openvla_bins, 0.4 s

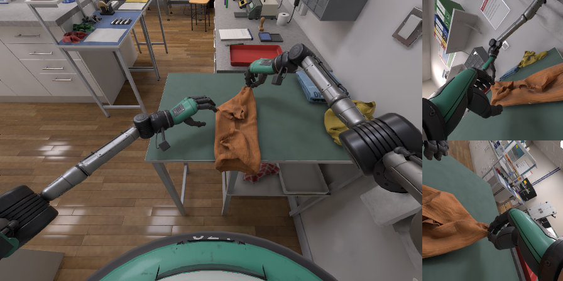R 172 -231 706, -4 36 93, -81 -56 18, 0, tips 16 44 122, 21 58 125, 5 60 124, -12 54 122, -28 56 109. L -11 -87 622, 68 10 72, -57 70 44, 54, tips 15 -12 124, 21 -81 125, 4 -81 125, -13 -82 122, -27 -84 110. Base. Head 0 52. Camera 1415, 0 -59 -80

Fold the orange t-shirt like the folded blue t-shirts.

128 128 128 128 128 128 0 128 128 128 128 128 128 128 128 128 128 128 128 128 128 128 142 130 126 128 124 122 114 129 119 127 128 132 128 128 130 128 128 131 128 128 132 128 128 128 128 128 128
